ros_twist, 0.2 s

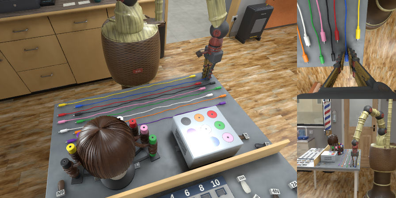R 364 375 20, 0 3 -100, -100 -5 0, 13. Base. Camera 1037 -115 674, -66 14 -74, 23 97 -2

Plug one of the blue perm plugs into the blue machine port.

twist: {linear: {x: -0.001, y: -0.001, z: -0.002}, angular: {x: 0.00, y: 0.00, z: 0.00}}
gripper: {position: 0.000}
cmd_vel: {linear: {x: 0.000, y: 0.000}, angular: {z: 0.00}}
